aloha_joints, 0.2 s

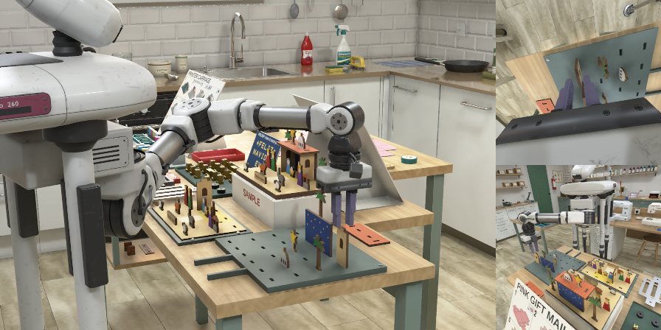R joints -36 107 83 101 72 93 37, 709 -146 967, 0 0 -100, -97 25 0, 20. Torso joints 570. Base. Camera -355 -1253 1483, 57 78 -25, 81 -59 -1
[-0.622, 1.869, 1.452, 1.767, 1.254, 1.626, 0.651, 0.18, 0.570, 0.000, 0.000, 0.000]

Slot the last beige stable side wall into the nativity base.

[-0.624, 1.844, 1.483, 1.789, 1.284, 1.597, 0.641, 0.18, 0.570, 0.000, 0.000, 0.000]
